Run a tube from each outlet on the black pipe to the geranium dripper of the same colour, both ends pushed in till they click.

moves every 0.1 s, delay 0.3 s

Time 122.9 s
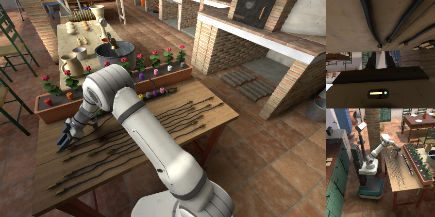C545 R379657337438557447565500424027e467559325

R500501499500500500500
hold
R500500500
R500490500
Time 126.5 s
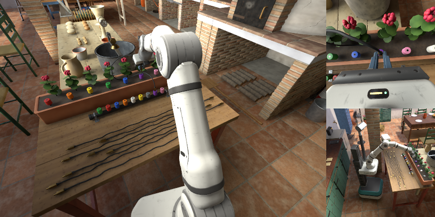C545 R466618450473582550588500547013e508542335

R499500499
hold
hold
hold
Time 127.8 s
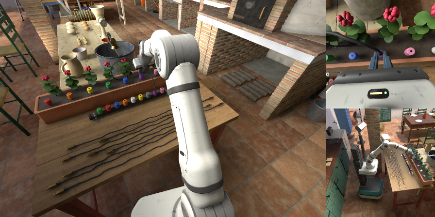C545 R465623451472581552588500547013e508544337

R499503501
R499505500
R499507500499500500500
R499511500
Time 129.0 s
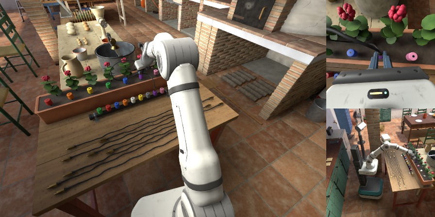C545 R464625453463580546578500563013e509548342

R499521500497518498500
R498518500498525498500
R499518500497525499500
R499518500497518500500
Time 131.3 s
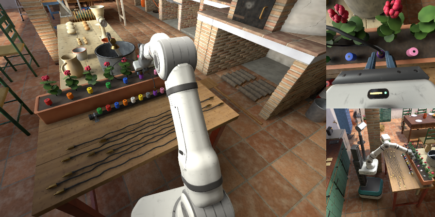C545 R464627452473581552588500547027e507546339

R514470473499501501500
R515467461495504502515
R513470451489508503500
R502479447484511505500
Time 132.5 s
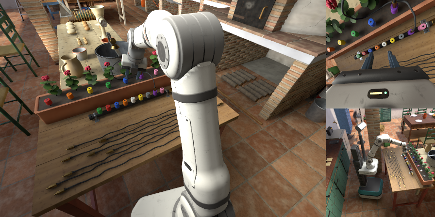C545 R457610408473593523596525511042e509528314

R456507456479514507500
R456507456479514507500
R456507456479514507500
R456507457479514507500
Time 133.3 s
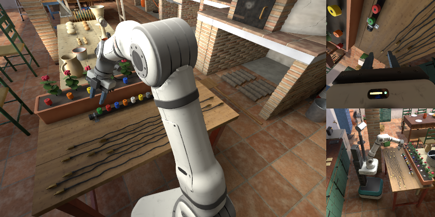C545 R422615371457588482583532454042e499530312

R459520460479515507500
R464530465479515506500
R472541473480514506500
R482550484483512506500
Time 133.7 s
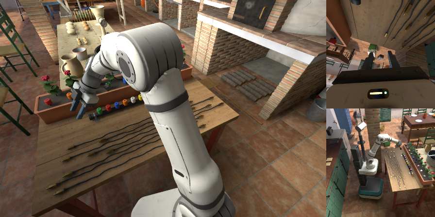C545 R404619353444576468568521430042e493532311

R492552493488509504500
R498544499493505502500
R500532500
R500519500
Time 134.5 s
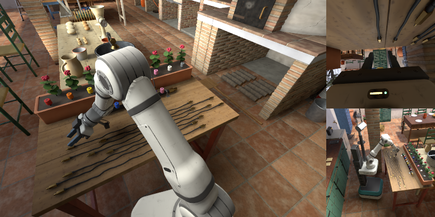C545 R392649341428557461547500412042e478546321

hold
R498509498500501500485
R495518497500502500500
R494524496500502500500
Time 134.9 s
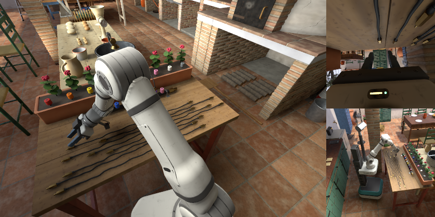C545 R391650341428557461547500412042e478546321

R495524497500502501500
R497519498
R499512499500500500473
R500505500
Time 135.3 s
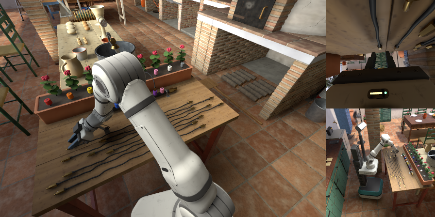C545 R390657340427557463546500411027e475549323

hold
hold
R500500501
R500492501
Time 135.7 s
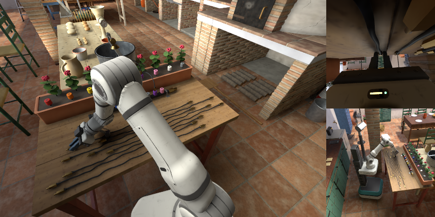C545 R389661340427557463545500411014e472553324

R500481501502500499500
R500467500507496497500
R501460499512492494500
R503459502516489492500
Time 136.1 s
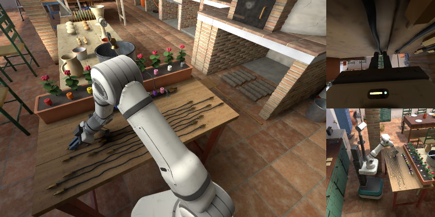C545 R389659340427557463545500411013e473552324

R507463507518488490500
R513469515520487490500
R518474522520487490500
R522480526520487490500
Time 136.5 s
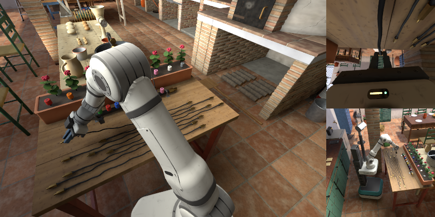C545 R390643340437570467556512418013e479542316

R524485528519487489500
R525489528519487489500
R525491529520487490500
R525493530520487490500
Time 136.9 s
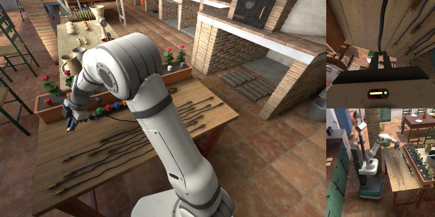C545 R398633350453586479573524436013e484536310

R526494530520487490500
R526496530520487489500
R526496530520487489500
R525498531520487490500
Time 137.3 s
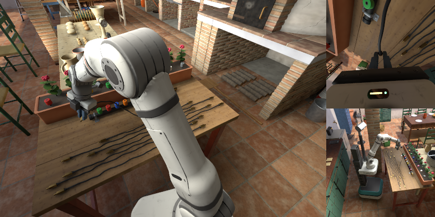C545 R408630362469595498587527459013e488533308

R525500532520488490500
R524502533520488490500
R522503533520487490500
R520507534520487490500
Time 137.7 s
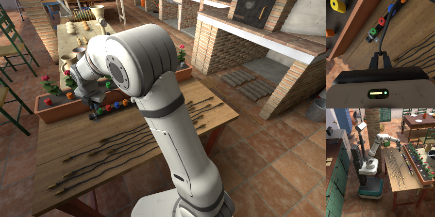C545 R419629376481596521596522484013e491531307

R518510535519488490500
R514516536516490491500
R510521536512492494500
R505521528507496497500
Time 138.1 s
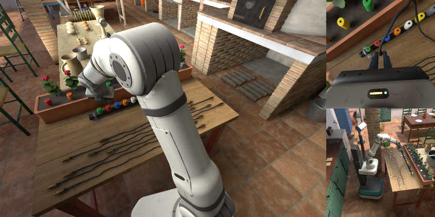C545 R428630390488589545599509507013e492531307

R501516518
R499508508
R500503503
hold
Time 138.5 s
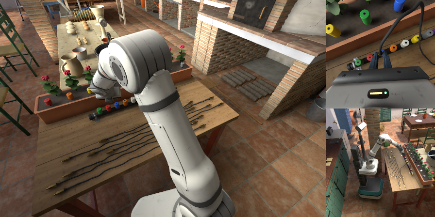C545 R432638403490582556598500517013e489535314

hold
hold
hold
hold
R501503497501500499500
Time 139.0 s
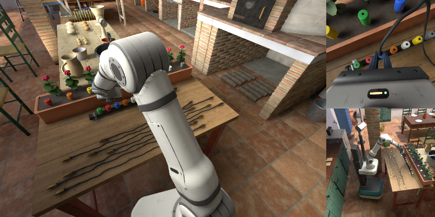C545 R431640405490582556599500517013e488537316

R502507496502500499500
R501507498
R501505501
R500503503
R500502503
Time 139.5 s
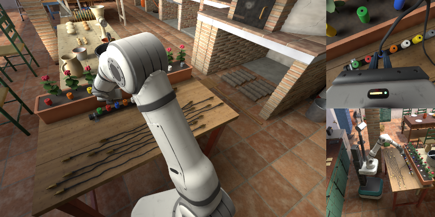C545 R432642404491581558599499517013e487537316

R500502503
R500503501
R500505500
R500507500
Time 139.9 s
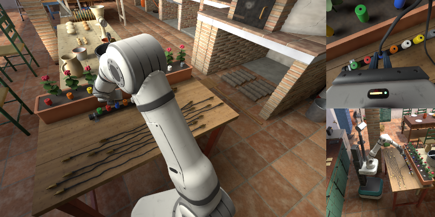C545 R432643405491581558599499517013e487538317

R500510500499500500500
R500513501498501500500
R500514501498507499500
R500516501498514499500
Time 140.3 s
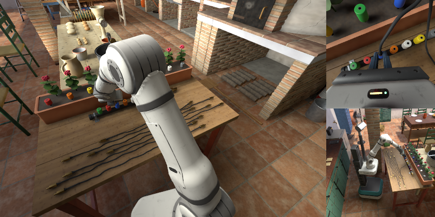C545 R432644405491581558599499517013e486539318

R500517501497522500500
R500517501497527500500
R500518500497522500500
R500517500497511500500
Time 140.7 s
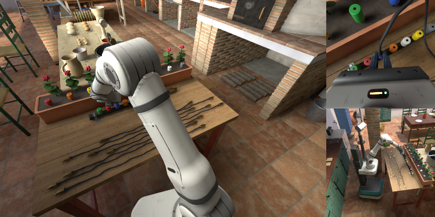C545 R431645406499581559600499503013e483540319

R500518500497495500500
R500519501497482500500
R501518501497476500500
R500517500497476499500
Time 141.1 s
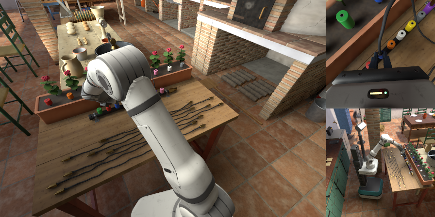C545 R431646406513581558598499479013e478545320

R500516500497482499500
R500515501497490499500
R500509501498496499500
R500504500499499499500
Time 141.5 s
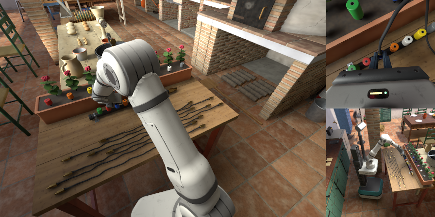C545 R431648406494581559599499511013e482541320

R500499500
R500496500500500500500
hold
hold
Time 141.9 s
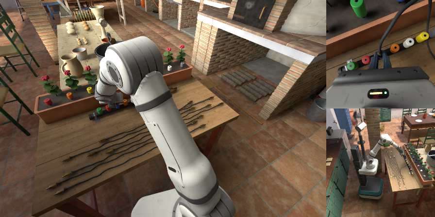C545 R432647405491581558598499517012e485540319

hold
hold
hold
hold
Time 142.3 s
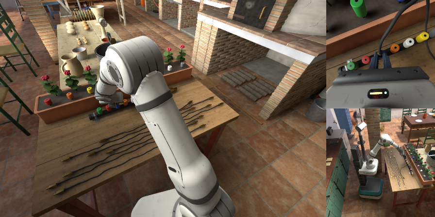C545 R432647405490581557598499518012e486540319

hold
hold
hold
hold
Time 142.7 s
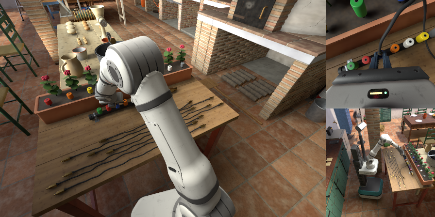C545 R432647405491582557598499518012e485540319

hold
hold
R500496500501500500515
hold
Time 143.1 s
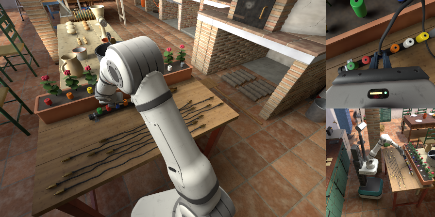C545 R432647405491582557598499517012e485540319

hold
hold
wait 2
R501498497
R501490492
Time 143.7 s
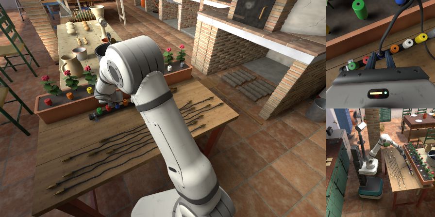C545 R432646405490581558598499518027e486539319

R503479484
R506467473500498497500
R512463469501495493515
R524470476501491486500
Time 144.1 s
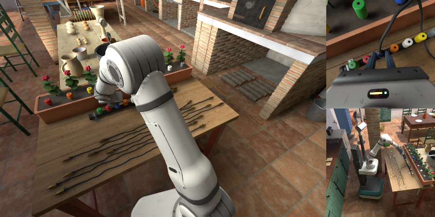C545 R432645403490581558598499518027e486538317

R536481489501488480500
R542489500500486477500
R544493505500485477500
R544496508500485478500
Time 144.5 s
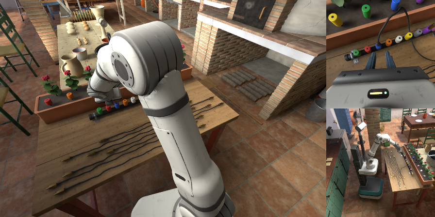C545 R437631393495581558596489525028e494529306

R543497510499485478500
R543498511498485478500
R542499512498485478500
R543499513498485478500
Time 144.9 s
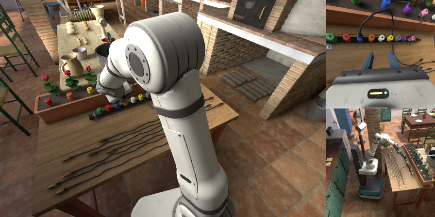C545 R456628394508580559580460544042e500526303

R542499513497485478500
R542499513496485479500
R542499513495485479500
R543499513495485479500
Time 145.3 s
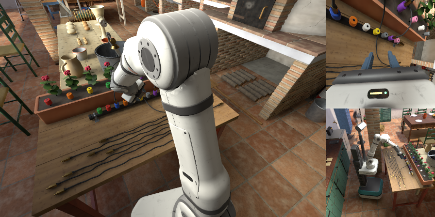C545 R474627399520578560552440561042e505525304

R542499513495485479500
R542499512494485479500
R542499512493486478500
R542500513492486478500
